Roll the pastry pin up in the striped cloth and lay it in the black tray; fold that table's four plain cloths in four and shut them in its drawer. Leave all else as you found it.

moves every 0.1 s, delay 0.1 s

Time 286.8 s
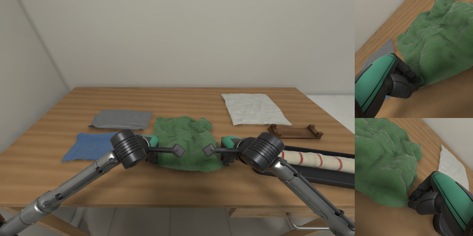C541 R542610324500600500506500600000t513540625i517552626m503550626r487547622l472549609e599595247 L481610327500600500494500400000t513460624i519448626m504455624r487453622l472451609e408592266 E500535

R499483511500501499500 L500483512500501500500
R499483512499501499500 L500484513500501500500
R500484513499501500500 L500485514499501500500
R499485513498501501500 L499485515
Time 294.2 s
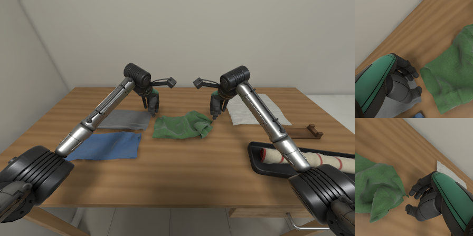C541 R541599369499600491508509599021t515529624i521565626m504565626r488565621l473567609e580584282 L476599375499600491492491401021t515471624i521435625m504435626r487435622l472433609e425577291 E500535

R501497480504500500500 L496496480504500500500
R501497482504500500500 L496497481504501499500
R500497485503500500500 L496498484503501499500
R500497488503500500500 L497498487502500500500
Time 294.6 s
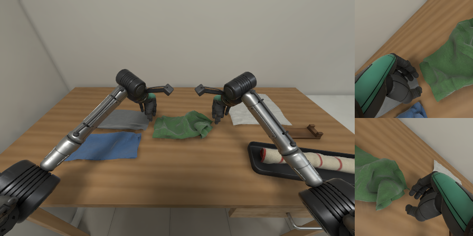C541 R541598361500600497508503600021t515529624i521565626m504565626r488565621l473567609e584587277 L474598367500600497492497400021t515471624i521435625m504435626r487435622l472433609e419581286 E500535

R500498491502500500500 L498498490502500500500
R501499493501500500500 L499498493
hold
R500500499
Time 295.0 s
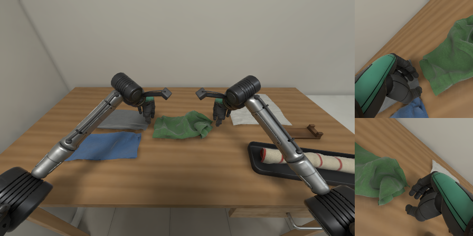C541 R541597359499600499508501600021t515529624i521565626m504565626r488565621l473567609e586588274 L474597364500600500492500400021t515471624i521435625m504435626r487435622l472433609e417582284 E500535

L500500500
hold
Rt500498500i500502500m500502500r500503500l500502500 Lt500503500i500497500m500497500r500497500l500496500
R499500499500501500500t500492500i500508500m500508500r500508500l500508500 L500501499t500509500i500491500m500492500r500491500l500491500
R498500499501503500500t500490500i500510500m500510500r500510500l500510500 L501501499500501500500m500492500r500491500l500491500
